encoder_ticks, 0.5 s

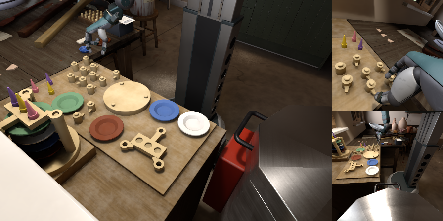R joints 41 76 117 -53 27, 402 -263 817, 27 14 -95, 45 -89 0, 24, tips 15 20 125, 15 74 125, 6 43 74. Torso joints 835. Camera 912 448 1294, -60 -40 -70, -60 80 5
2519,2911,3376,1447,2360,24,15,20,125,15,74,125,6,43,74,835

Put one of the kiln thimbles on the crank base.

2556,2926,3235,1561,2401,24,15,20,125,15,74,125,6,43,74,835
